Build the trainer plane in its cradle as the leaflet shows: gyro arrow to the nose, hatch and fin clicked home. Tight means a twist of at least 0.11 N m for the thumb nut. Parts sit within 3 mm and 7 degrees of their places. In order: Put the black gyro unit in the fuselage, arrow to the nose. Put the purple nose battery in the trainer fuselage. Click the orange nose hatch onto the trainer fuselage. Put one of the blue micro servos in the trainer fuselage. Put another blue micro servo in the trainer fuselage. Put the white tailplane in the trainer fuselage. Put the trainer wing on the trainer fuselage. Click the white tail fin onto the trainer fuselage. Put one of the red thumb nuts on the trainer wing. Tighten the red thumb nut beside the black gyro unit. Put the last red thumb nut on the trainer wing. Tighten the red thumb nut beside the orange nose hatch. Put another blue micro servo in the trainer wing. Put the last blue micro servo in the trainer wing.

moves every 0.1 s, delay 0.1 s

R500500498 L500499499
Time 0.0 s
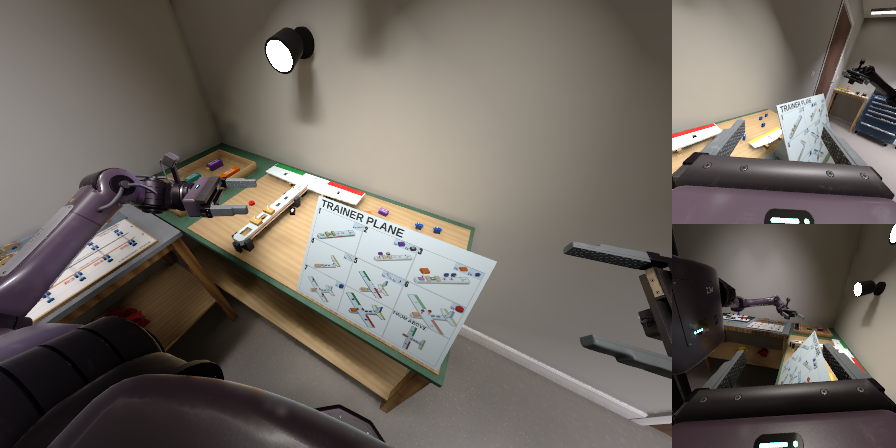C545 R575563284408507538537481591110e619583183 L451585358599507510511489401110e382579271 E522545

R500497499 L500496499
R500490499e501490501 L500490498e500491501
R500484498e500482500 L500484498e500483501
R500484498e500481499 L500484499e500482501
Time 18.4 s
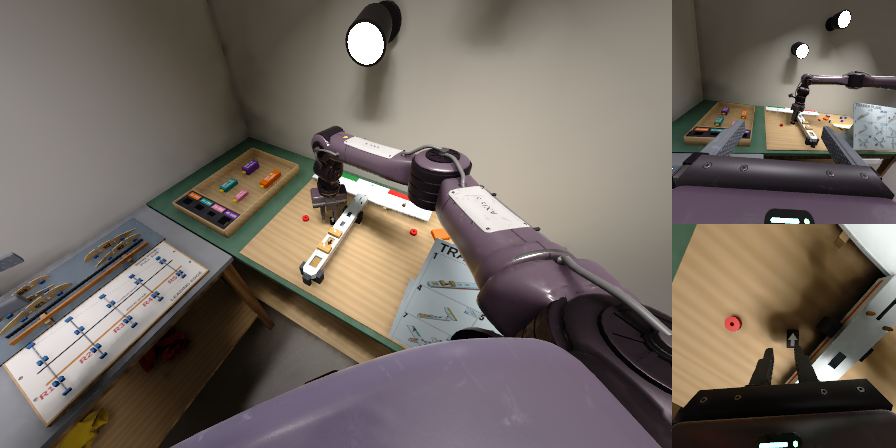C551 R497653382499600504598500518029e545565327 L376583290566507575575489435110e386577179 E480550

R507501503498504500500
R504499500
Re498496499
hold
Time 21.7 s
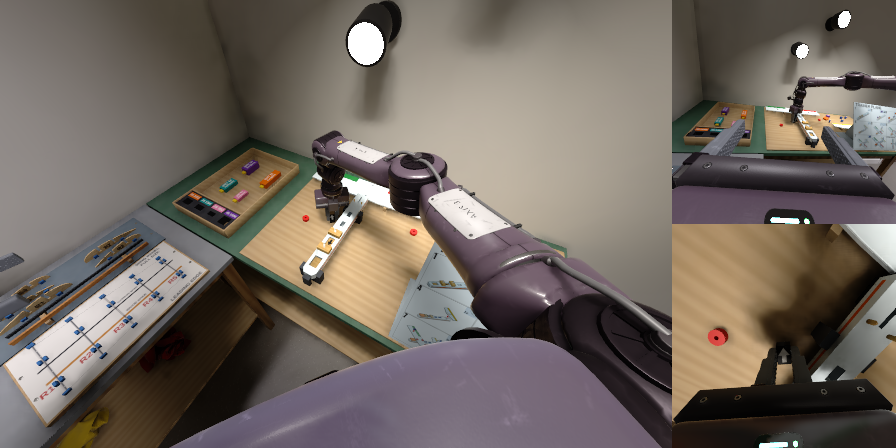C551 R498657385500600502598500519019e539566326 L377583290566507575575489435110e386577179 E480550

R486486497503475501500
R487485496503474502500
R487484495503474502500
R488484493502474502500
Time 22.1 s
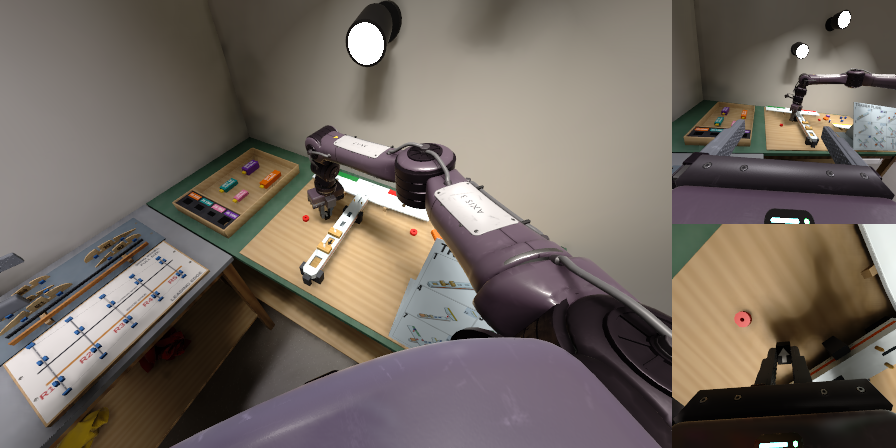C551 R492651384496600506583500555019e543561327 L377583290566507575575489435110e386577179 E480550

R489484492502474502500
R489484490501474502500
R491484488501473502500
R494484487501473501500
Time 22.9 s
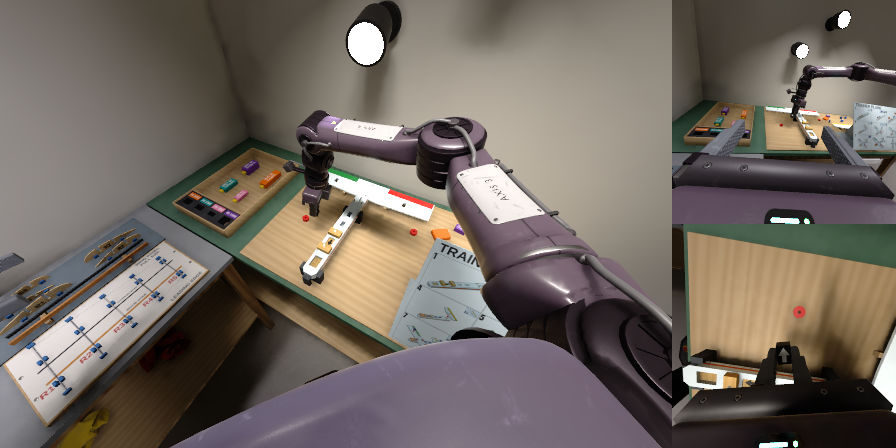C551 R484638374488599502517500599019e550551328 L377583290566507575575489435110e386577179 E480550

R508492480500474499500
R510494480500474498500e505486499
R511496481500474498500e505484499
R512499481500474498500e506488499
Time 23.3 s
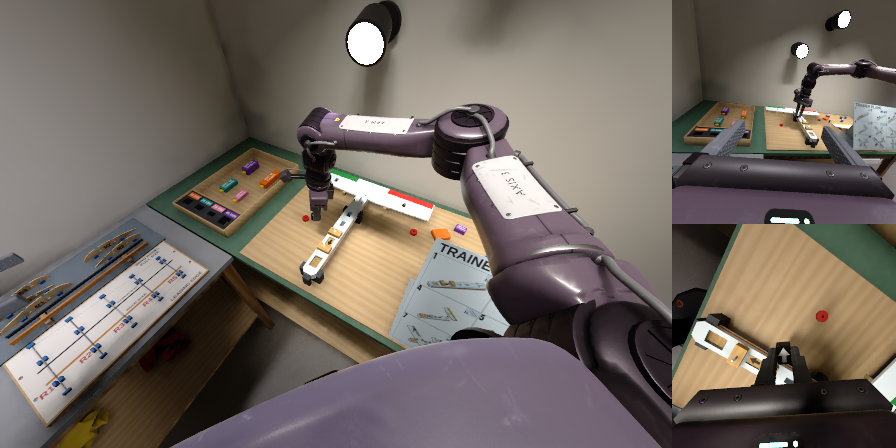C551 R486635366490599498482500598019e554547328 L377583290566507575575489435110e386577179 E480550

R514501482501473498500
R515504483501473498500
R514505485502474497500
R514508485502474497500
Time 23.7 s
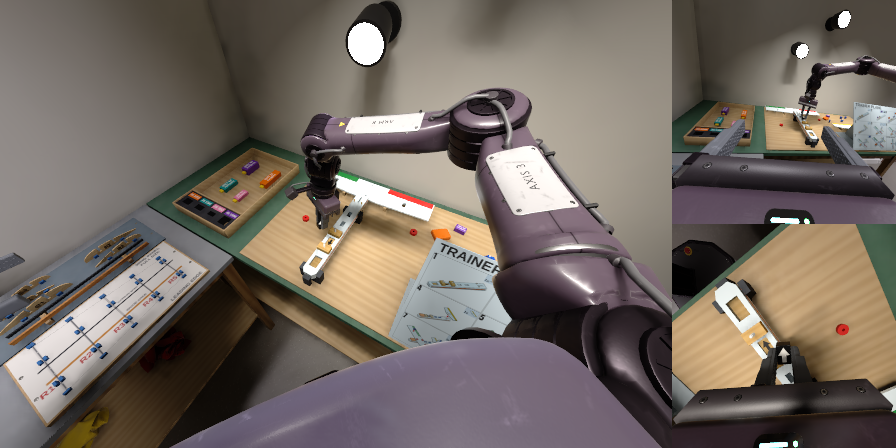C551 R492636359494600496444500583019e558543328 L377583290566507575575489435110e386577179 E480550

R512509488502476498500
R510510491502479498500
R507510494502485499500
R505511496501491499500
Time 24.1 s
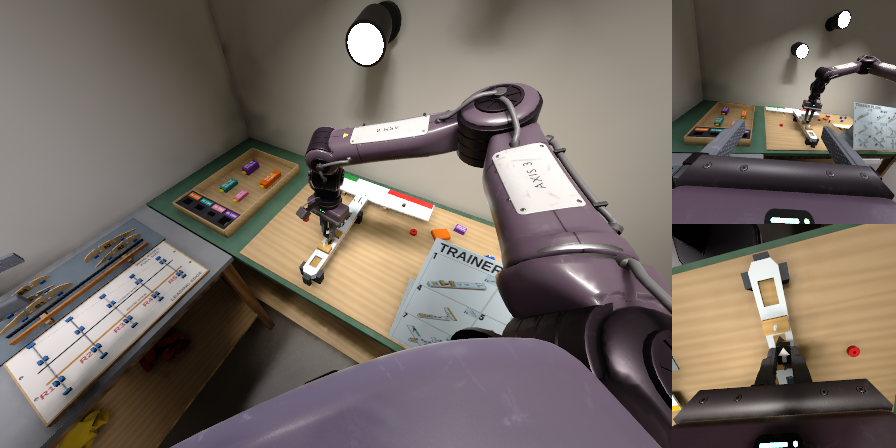C551 R497640354499600498418500557019e560541327 L376583290566507575575489435110e386577179 E480550

R504510498501496500500
R502507499
R501503499500500500500
R501501499
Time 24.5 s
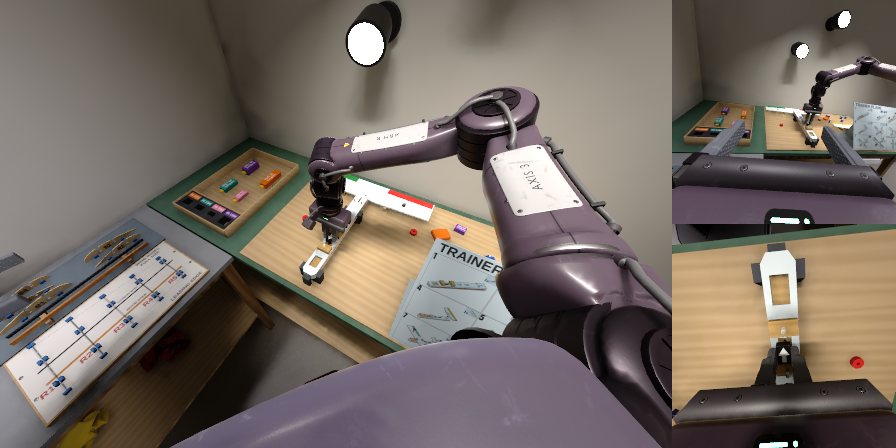C551 R498645353500600500413500550019e560543327 L376583290566507575575489435110e386577179 E480550

hold
hold
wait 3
R501499501
hold
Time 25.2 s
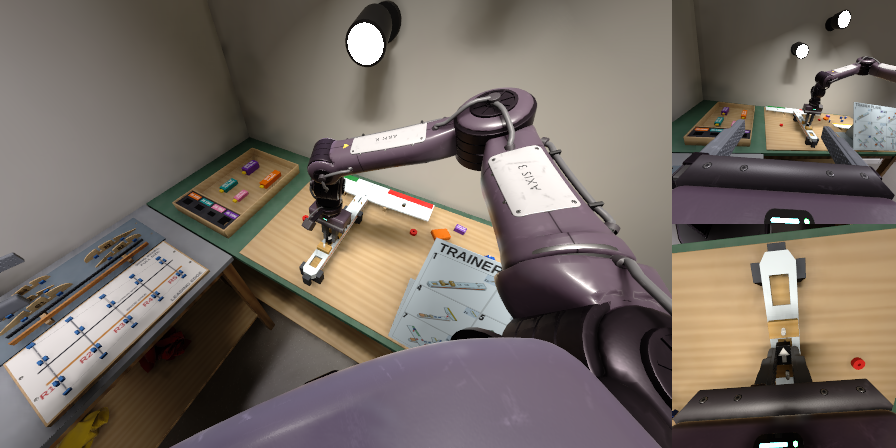C551 R498645353500600500413500550019e560543327 L376583290566507575575489435110e386577179 E480550

hold
hold
R501500499
hold
R501500500
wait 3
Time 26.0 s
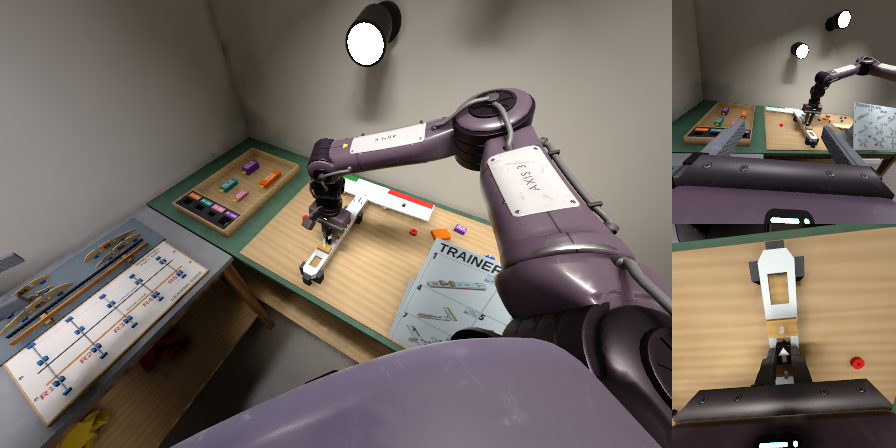C551 R498645353500600500413500550019e560543328 L376583290566507575575489435110e386577179 E480550

R501500499
R500502499
R500504499
R501505500
R501505500
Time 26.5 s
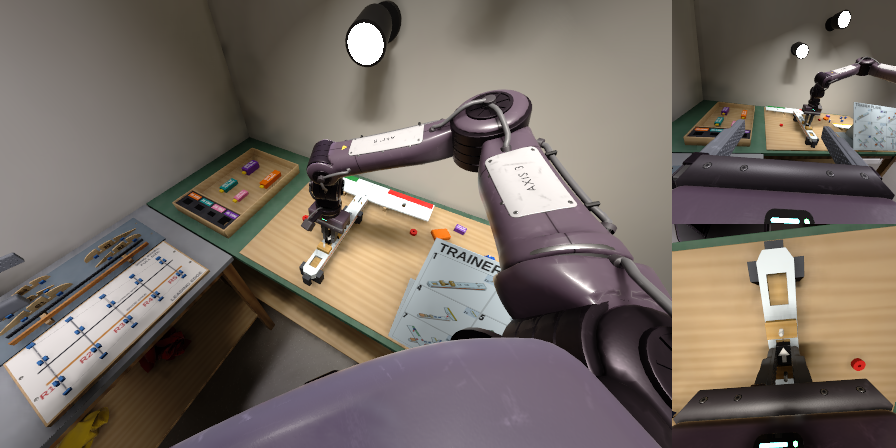C551 R497647353500600500413501550019e559544328 L376583290566507575575489435110e386577179 E480550

R501503499
R501502499
R501502499
R501502500
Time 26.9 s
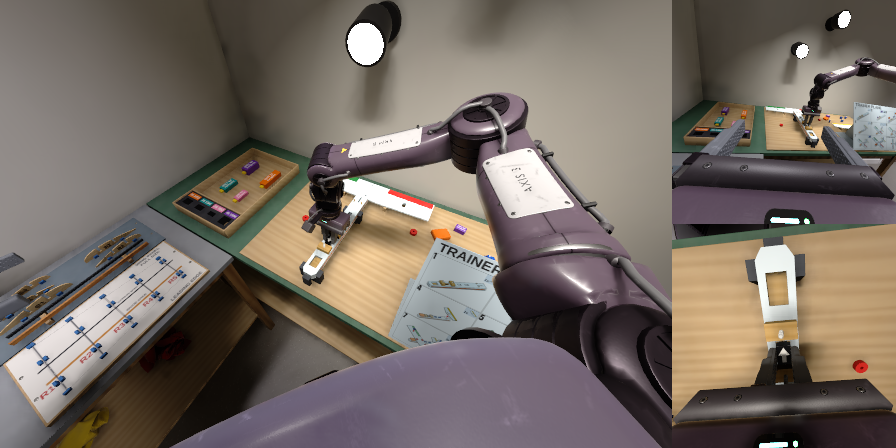C551 R497648353500600500413500550019e559545328 L376583290566507575575489435110e386577179 E480550

R501502500
R502502499
R502501499
hold
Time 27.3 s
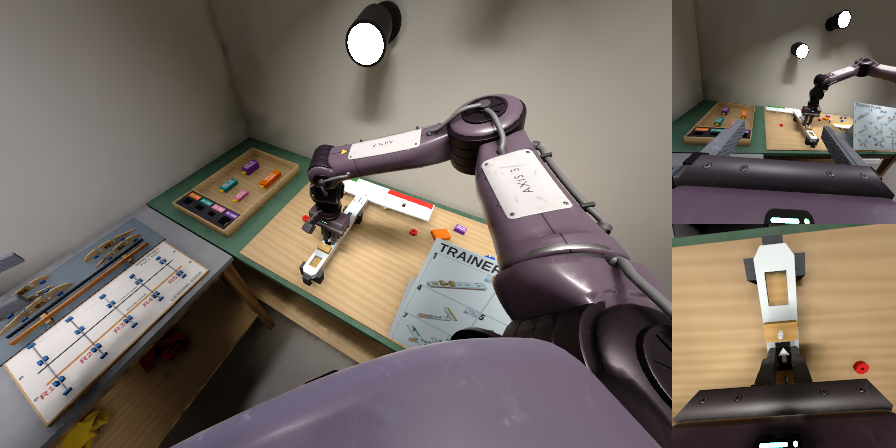C551 R497649353500600500413500550019e559545328 L377583290566507575575489435110e386577180 E480550

hold
R502501499500500500513
hold
hold
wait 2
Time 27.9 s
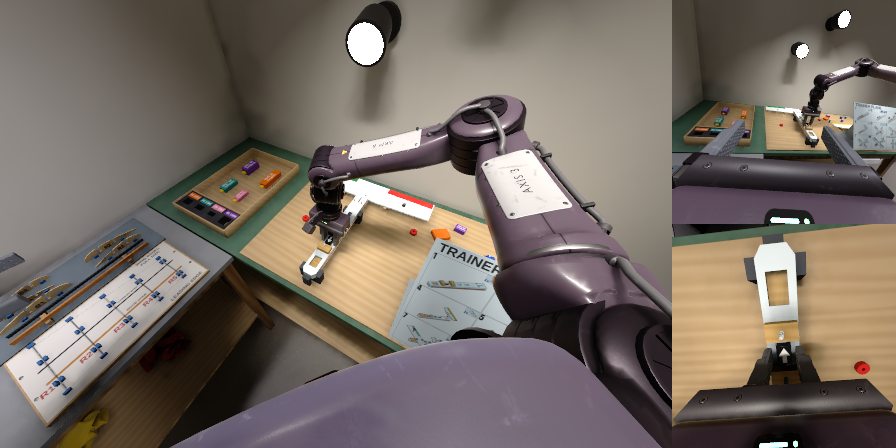C551 R497649353500600500413500550032e559545328 L376583290566507575575489435110e386577179 E480550

hold
R501496499
R501491499
R501486500
R501483500
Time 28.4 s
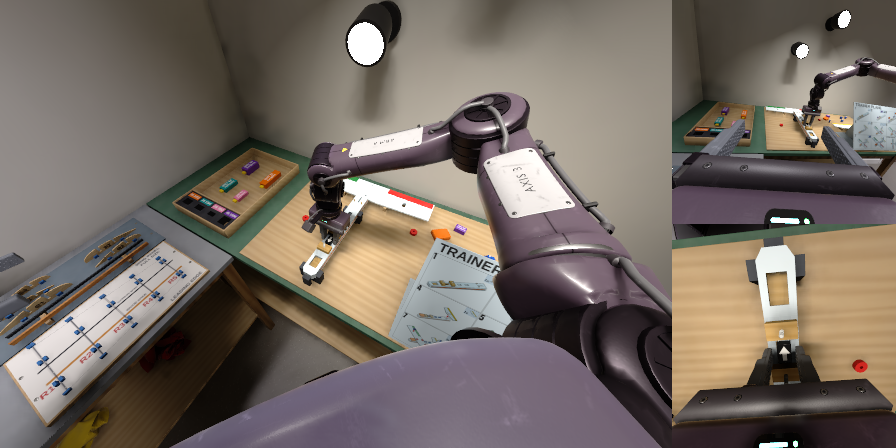C551 R497646353500600500413500550032e559544328 L376583290566507575575489435110e386577179 E480550

R501479499
R501473499
R501472499
R501477499
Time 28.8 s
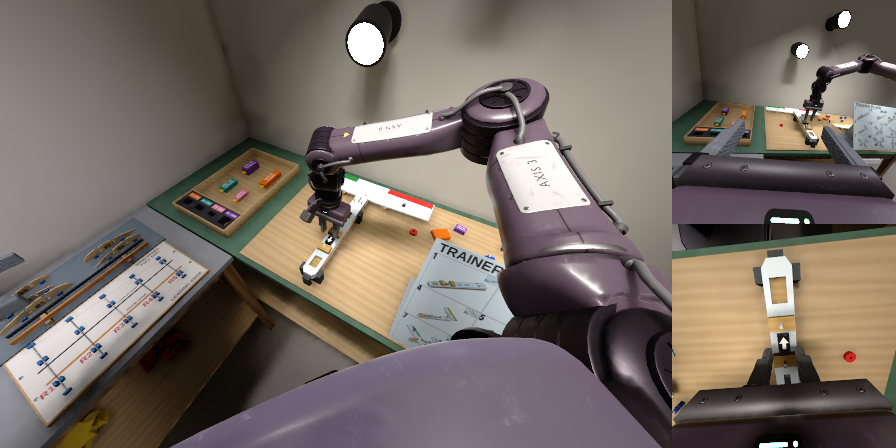C551 R497637353500600500413500550032e561540327 L376583290566507575575489435110e386577179 E480550

R502486499
hold
R501499500
hold
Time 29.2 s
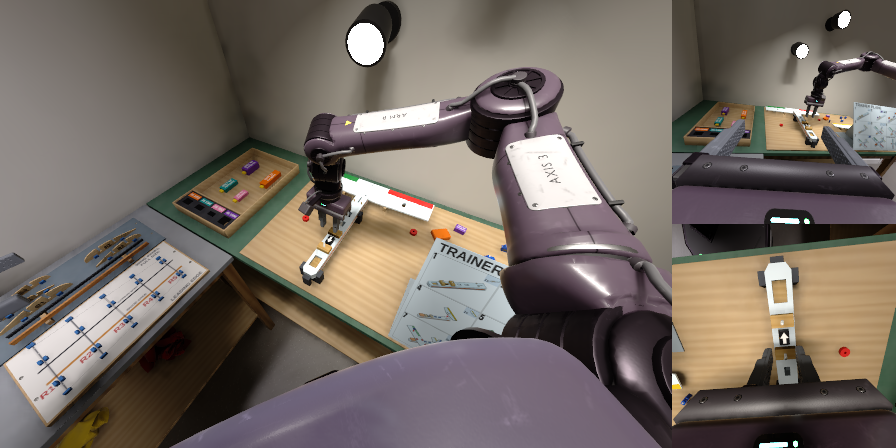C551 R497632353500600500413500550032e562537326 L376583290566507575575489435110e386577179 E480550

hold
B497497495
B489490481
B478481463
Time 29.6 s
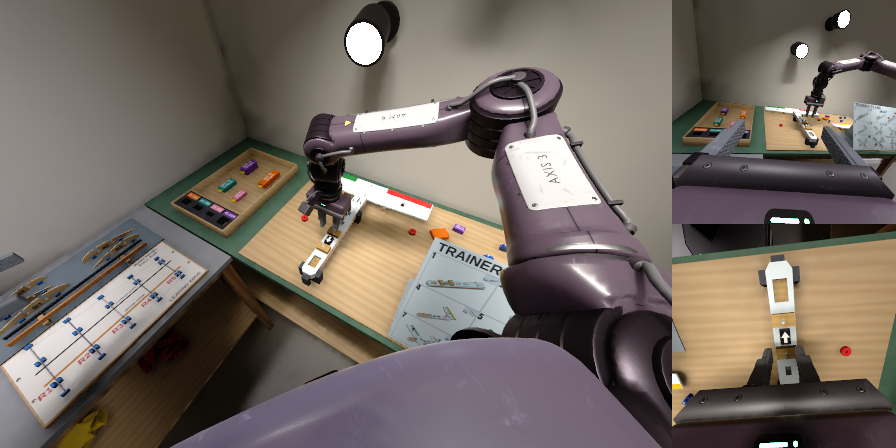C551 R498632353501600499413501550032e564537326 L377584290566507575575489435110e388577179 E480550

B470476451
B469475450
B475479460
B486488478
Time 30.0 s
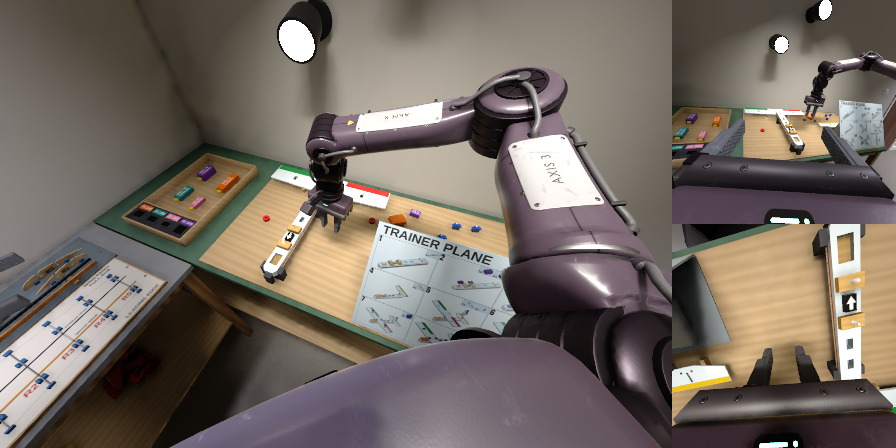C550 R497632353499600500413499550032e559537327 L376582290566507575575490435110e384578180 E480550

hold
hold
R496500500
hold
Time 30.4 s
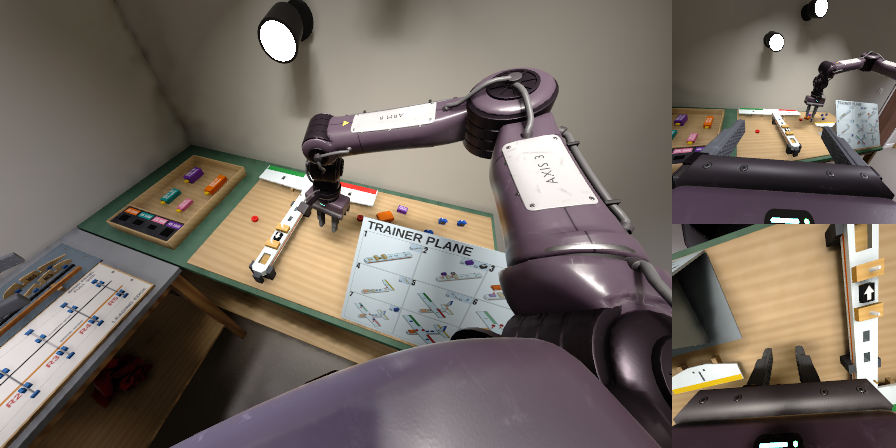C551 R497632354500600499413501550032e562537326 L376584291566507575575489435110e387577180 E480550

hold
hold
hold
hold
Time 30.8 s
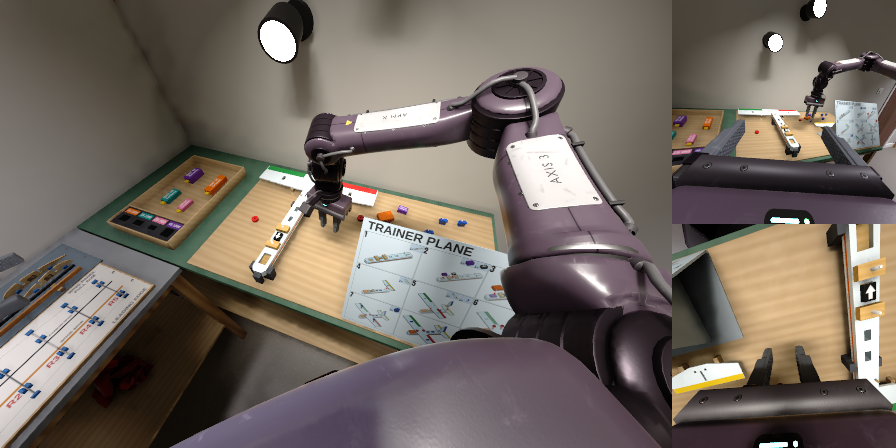C550 R497632353500600500413500550032e561537326 L377583290566507575575490435110e385578180 E480550

hold
R502500500500501500523
R507500501499506501500
R511502504498513502500
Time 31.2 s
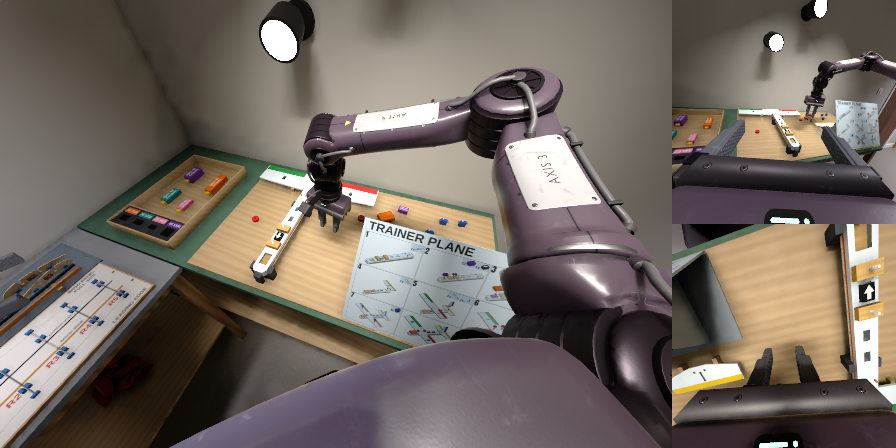C551 R498632354500600499415500553033e563537326 L377583290566507575575489435110e386577179 E480550

R515504508497520503500
R517505511497524503500
R519506512497526503500
R520506512497527504500
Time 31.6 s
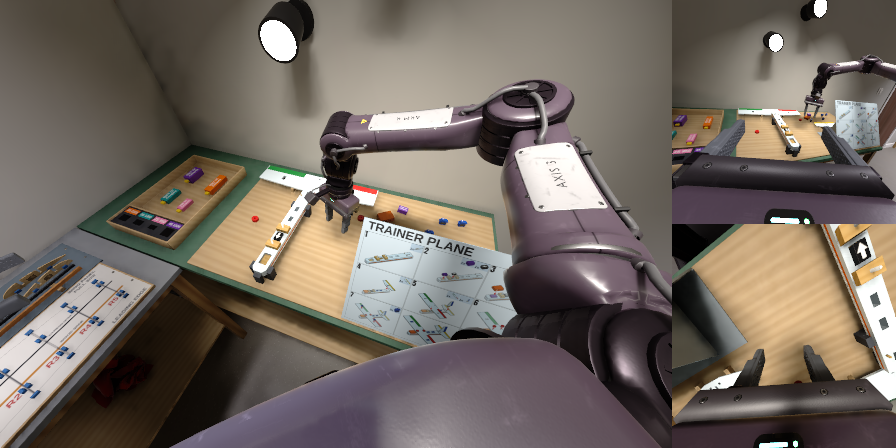C551 R505634358495600496438500579055e570541326 L376583290566507575575489435110e386577179 E480550

R520505512497527505500
R520505513498527505500
R521506513499526505500
R520505513499526505500
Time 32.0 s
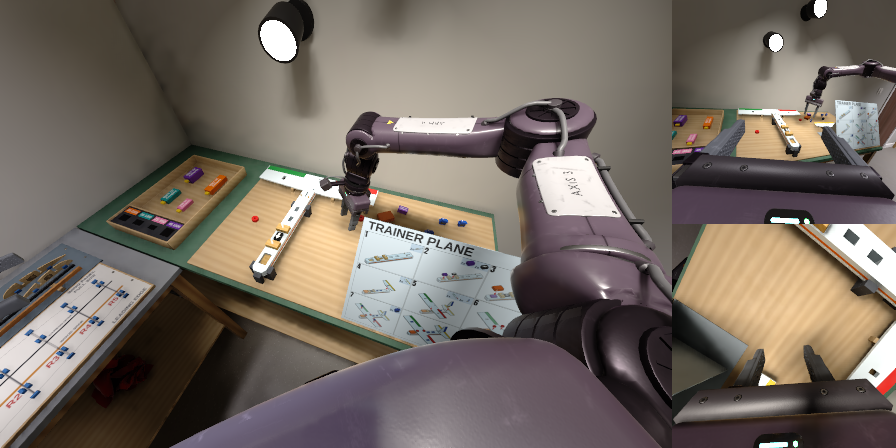C551 R512637363487599496471500596055e577545324 L376583290566507575575489435110e386577179 E480550

R521505513499527505500
R521504514500527505500
R521504515501526505500
R522504515501526505500
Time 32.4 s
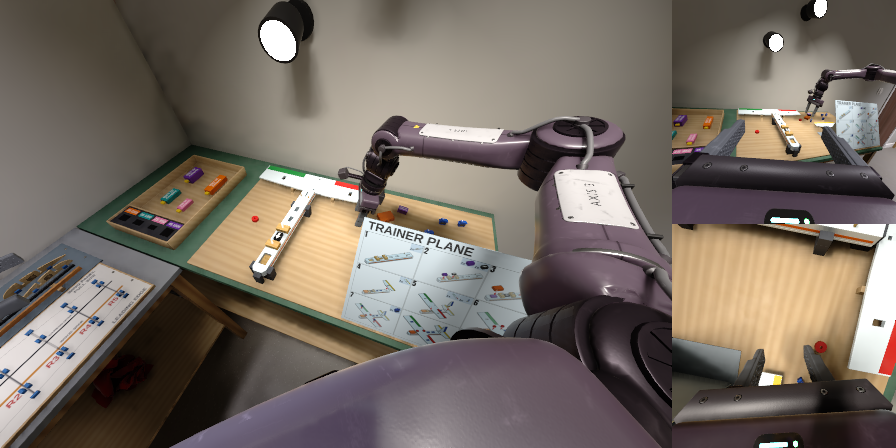C551 R521639370479598502511500599055e587549320 L376583290566507575575489435110e386577179 E480550

R522505514502526505500
R522505515502526505500
R522505515502526504500
R523504515503527504500
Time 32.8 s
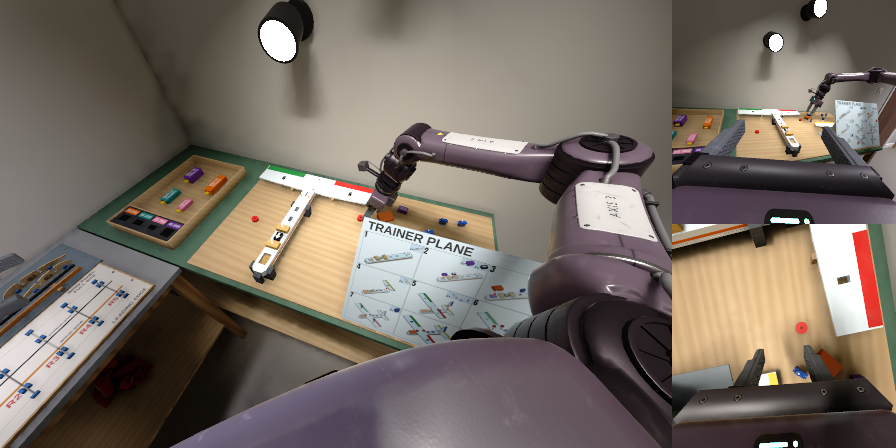C551 R531642378475596515554501584055e597553314 L376583290566507575575489435110e386577180 E480550

R523504515504527504500e512502492
R524504515504527503500
R524503515504526503500
R524505514504526503500
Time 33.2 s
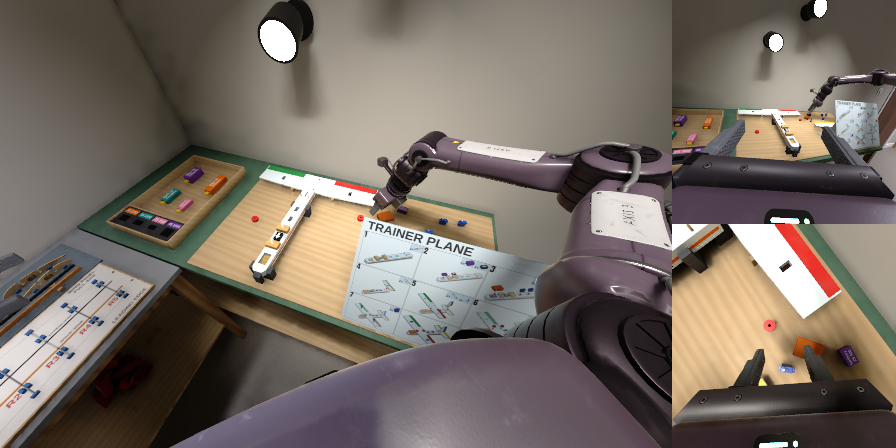C551 R541644385479593530583500555055e602555310 L376583290566507575575489435110e386577180 E480550

R524504515505526502500
R525505515505527501500
R525504515505527501500
R525505513505526501500
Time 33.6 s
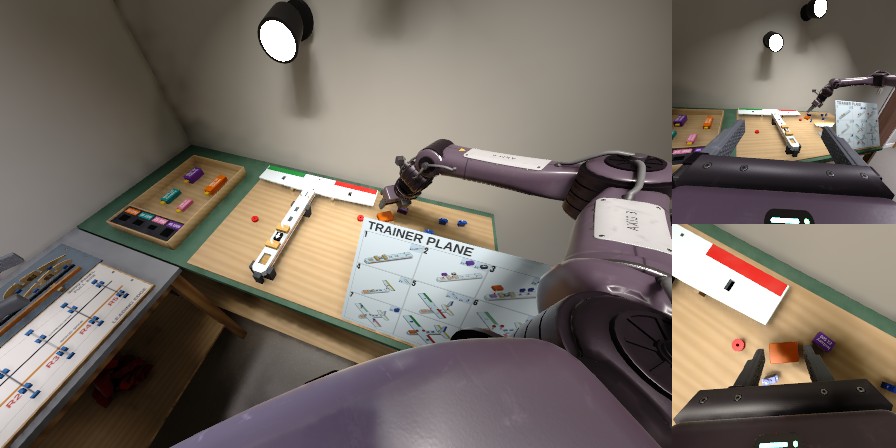C551 R551646391490590542597500522055e604556309 L376583290566507575575489435110e386577180 E480550

R525505513506526500500
R525506512506527500500
R524506512505527499500
R523507511505526499500
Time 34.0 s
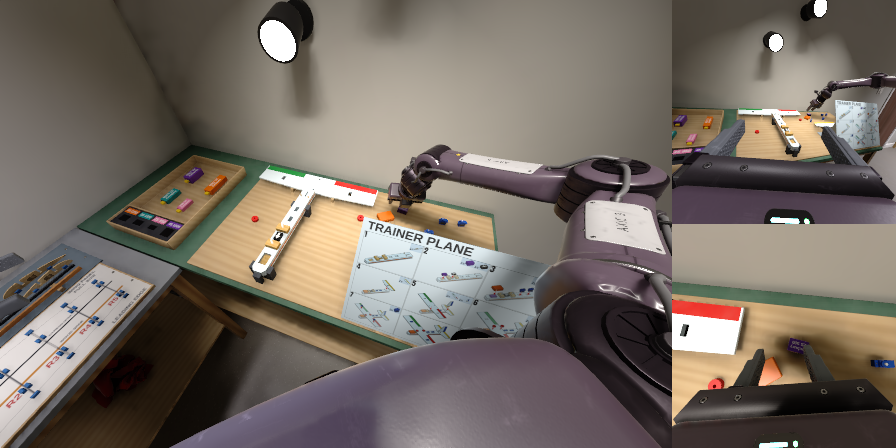C551 R563649398512586549597500477055e601559311 L376583290566507575575489435110e385577180 E480550

R517507507504521499500
R511506503502515499500e486503510
R505503501501508499500
R502501499501502499500
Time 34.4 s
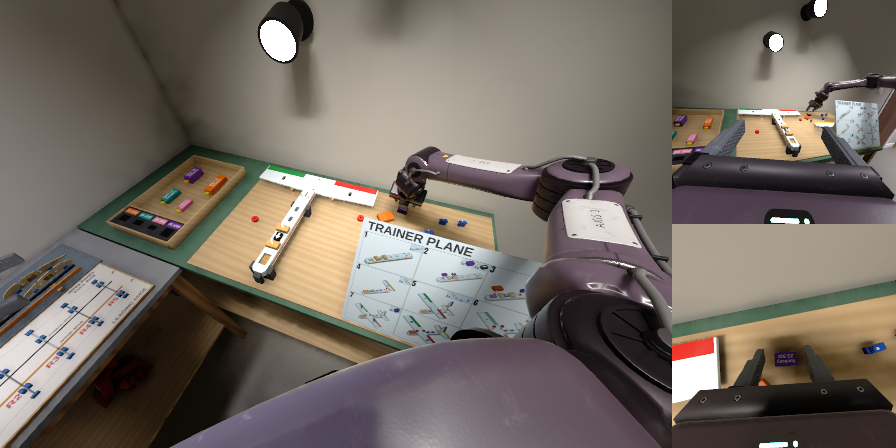C551 R568652400525584548589500454055e596561314 L376584290566507575575489435110e386577179 E480550

hold
hold
hold
hold
R500508499
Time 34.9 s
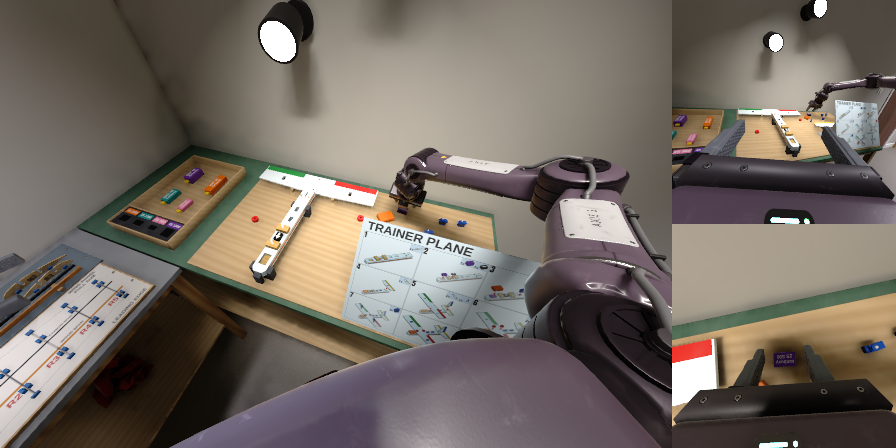C551 R568652400525584549589500454055e596561314 L376584290566507575575489435110e386577179 E480550

R500516498
R500517498
R500512499
R500507499
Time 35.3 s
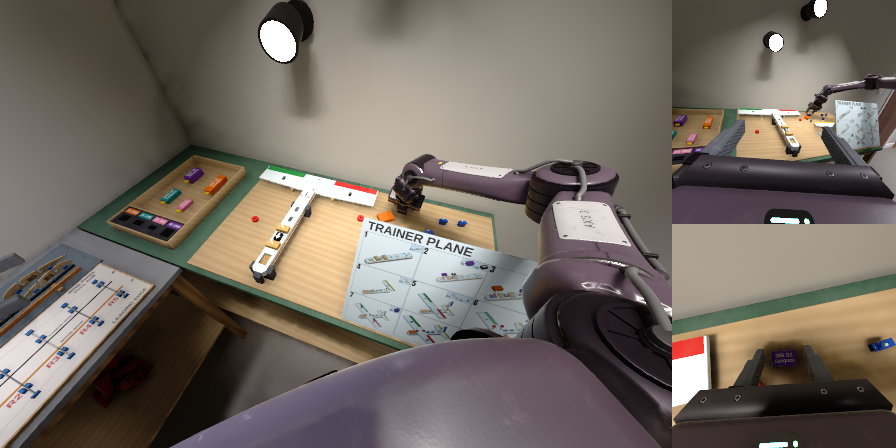C551 R568658400525584549589500455055e595564315 L376584290566507575575489435110e386577179 E480550

hold
hold
hold
R501499499500500500471
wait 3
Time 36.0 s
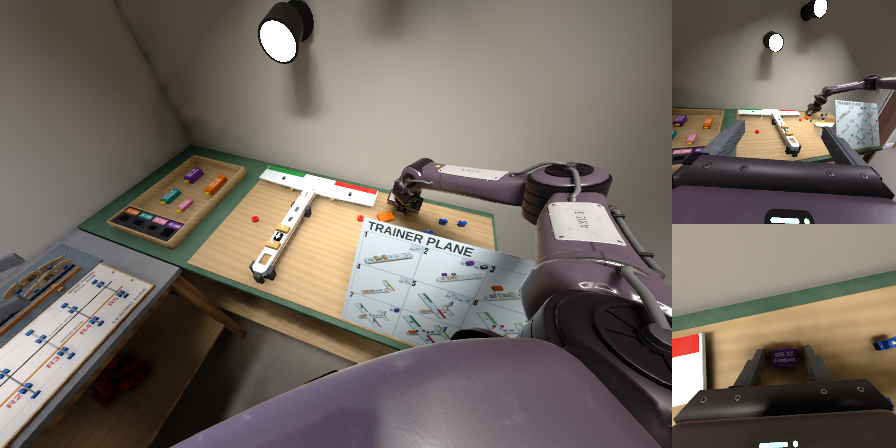C551 R568659400525584549589500455055e594564315 L376584290566507575575489435110e386577179 E480550

hold
hold
hold
hold
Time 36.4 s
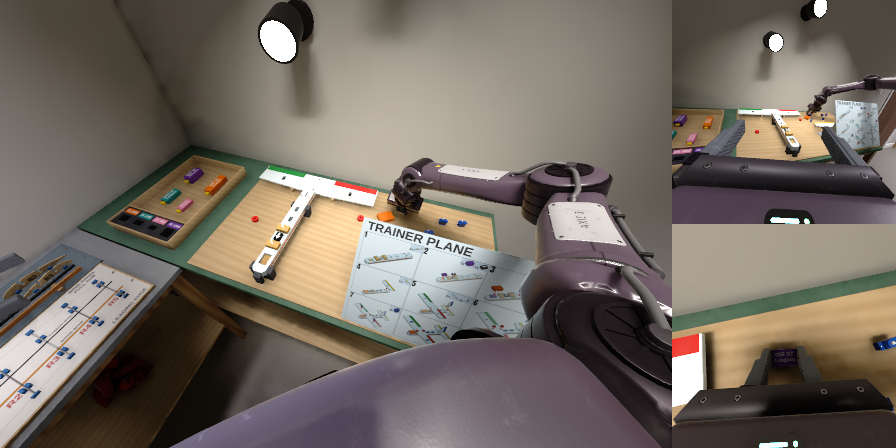C551 R568659400525584549589500455036e594564315 L376584290566507575575489435110e386577179 E480550

R501496499
R501491499
R498484499499498501500
R493478498499494501500
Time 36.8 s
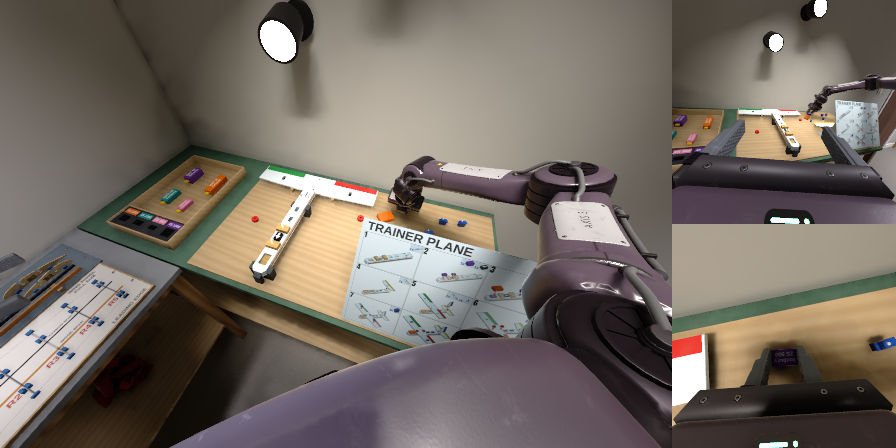C551 R568657399525584549589500455036e595564315 L376584290566507575575489435110e386577179 E480550

R482476494498489501500
R467475490497485501500
R455479486496483501500
R450484484496482501500e493492507
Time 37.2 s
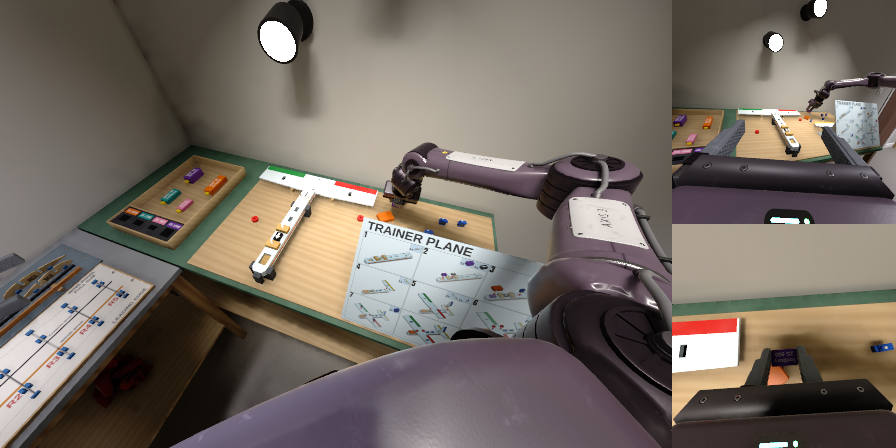C551 R556646397514586549596500472036e598560313 L376584290566507575575489435110e385577180 E480550

R449487482496482501500
R449489480497482500500
R450491479497482500500
R450491479497482501500
